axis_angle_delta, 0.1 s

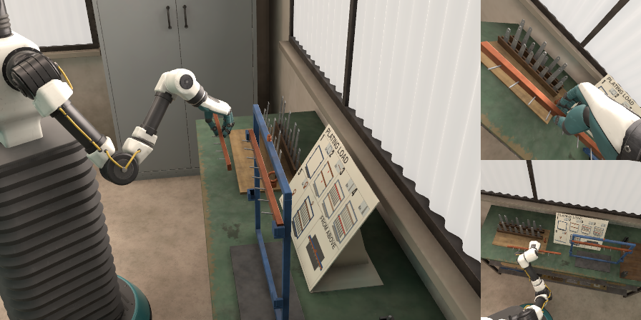R 491 -349 995, 4 -2 -100, 92 -38 5, 6, tips 15 36 124, 22 57 126, 4 55 125, -13 53 122, -28 52 109. Base. Camera -351 -1477 1681, 55 67 -49, 76 -65 -3

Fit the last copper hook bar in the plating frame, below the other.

position: 0.0 0.0 0.3; gripper: 0.0; thumb: -0.1 3.5 -1.8; index: -0.2 -2.5 -1.3; middle: 0.1 -1.0 -0.5; ring: 0.1 -0.6 -0.3; little: 0.1 0.0 0.0
base: -2.7 -3.2 0.0
